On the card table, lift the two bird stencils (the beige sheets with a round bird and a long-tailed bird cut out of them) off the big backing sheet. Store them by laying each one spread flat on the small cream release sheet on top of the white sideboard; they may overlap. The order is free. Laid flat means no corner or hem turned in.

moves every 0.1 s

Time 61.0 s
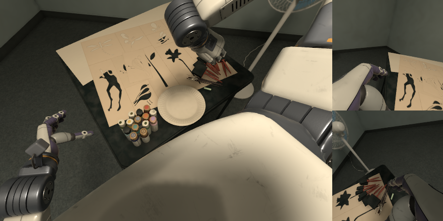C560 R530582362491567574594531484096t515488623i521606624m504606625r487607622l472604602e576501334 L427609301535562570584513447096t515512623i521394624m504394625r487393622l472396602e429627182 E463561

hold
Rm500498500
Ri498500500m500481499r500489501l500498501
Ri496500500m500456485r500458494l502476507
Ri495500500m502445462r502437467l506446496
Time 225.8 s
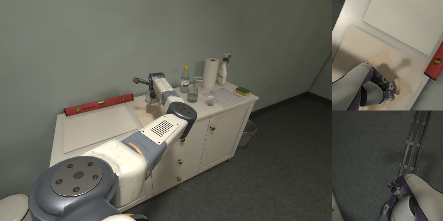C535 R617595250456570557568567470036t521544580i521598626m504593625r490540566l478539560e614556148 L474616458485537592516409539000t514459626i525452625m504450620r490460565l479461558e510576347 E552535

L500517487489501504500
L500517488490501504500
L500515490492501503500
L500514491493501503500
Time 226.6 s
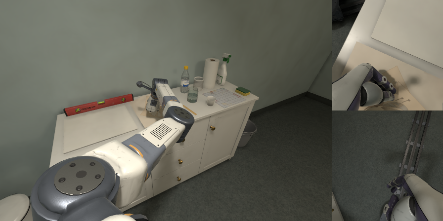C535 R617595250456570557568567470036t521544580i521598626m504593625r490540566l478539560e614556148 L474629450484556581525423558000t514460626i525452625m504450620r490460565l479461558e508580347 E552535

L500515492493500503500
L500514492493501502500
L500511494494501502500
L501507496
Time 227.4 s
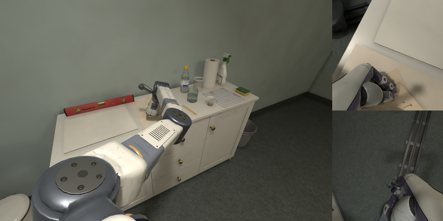C535 R617595250456570557568567470036t521544580i521598626m504593625r490540566l478539560e614556148 L474635447482562576528429565000t515460626i525452625m504450620r490460565l479461558e506583347 E552535

hold
hold
hold
hold
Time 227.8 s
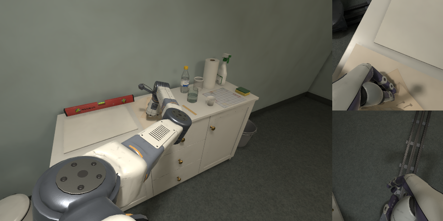C535 R617595250456570557568567470036t521544580i521598626m504593625r490540566l478539560e614556148 L474635447482562576528429565000t515460626i525452625m504450620r490460565l479461558e506583347 E552535

hold
hold
hold
hold
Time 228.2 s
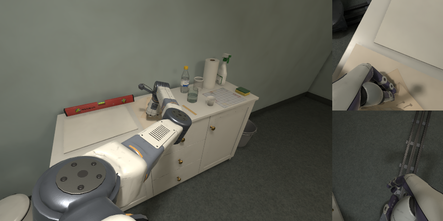C535 R617595250456570557568567470036t521544580i521598626m504593625r490540566l478539560e614556148 L474635447482562576528429565000t515460626i525452625m504450620r490460565l479461558e506583347 E552535

hold
hold
hold
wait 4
L501500500t500495498i499498500m501500503r500500501l500500502e502496501
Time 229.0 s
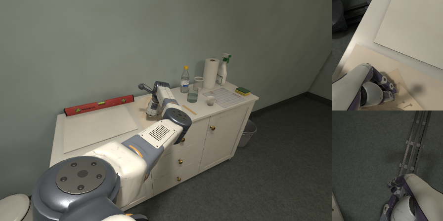C535 R617595250456570557568567470036t521544580i521598626m504593625r490540566l478539560e614556148 L474635447482562576528429565000t515460626i525452625m504450620r490460565l479461558e506583347 E552535

L501499499t500513497i498481499m503483506
L501497499t500519495i498475499m504475506l500500501
L500496498i498476498m503479503
L500496498t500508500i500492500m500494500
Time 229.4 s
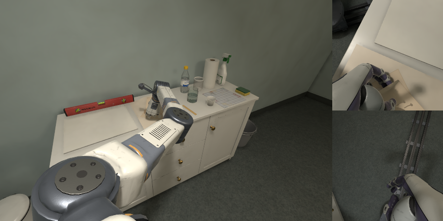C535 R617595250456570557568567470036t521544580i521598626m504593625r490540566l478539560e614556148 L474634446482562576528429565032t515475622i523429624m508428627r490460566l478461560e507581347 E552535

L500496497t500500502i501502501m499503499
L500496492
L500497486
L501498483
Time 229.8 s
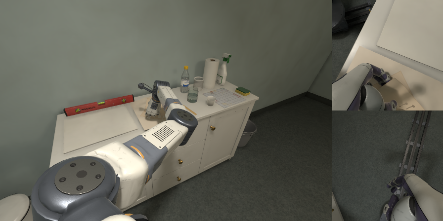C535 R617595250456570557568567470036t521544580i521598626m504593625r490540566l478539560e614556148 L474632443482562576528429565030t515476624i524430625m507431626r490460566l478461560e512582344 E552535

L501497482i500501500
L501495483
L501492483500502500500
L503485481500506499500
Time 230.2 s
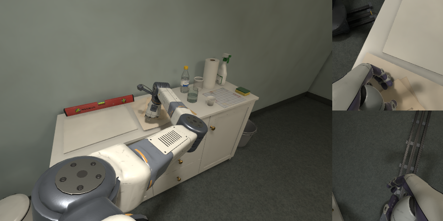C535 R617595250456570557568567470036t521544580i521598626m504593625r490540566l478539560e614556148 L474630436483562576529429564029t515475624i524431625m507431626r490460566l478461560e519583339 E552535

L506479479500510498500
L507473477500513498500
L508470476500515498500
L508469475500515498500
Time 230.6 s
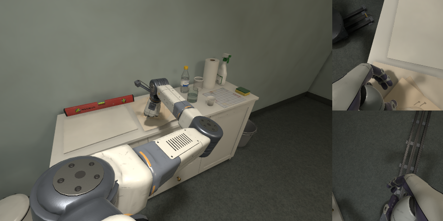C535 R617595250456570557568567470036t521544580i521598626m504593625r490540566l478539560e614556148 L477622428496562578536428559029t515475624i524431625m507431626r490460566l478461560e528580332 E552535

L507469475500515498500
L507469476501515498500e511501487
L507472478501514498500e504512490
L506478483500511499500e499516494
